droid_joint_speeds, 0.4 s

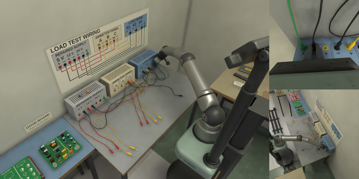R joints 32 64 -1 52 21 39 -46, 740 -385 860, 49 -6 -87, 0 100 -7, 10. Torso joints 490. Base. Camera -112 799 1868, 51 -54 -67, -73 -68 -1

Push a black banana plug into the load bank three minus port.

[0.00, 0.00, 0.00, 0.00, 0.00, 0.00, 0.01, 0.76, 0.000, 0.000, 0.000, 0.000]
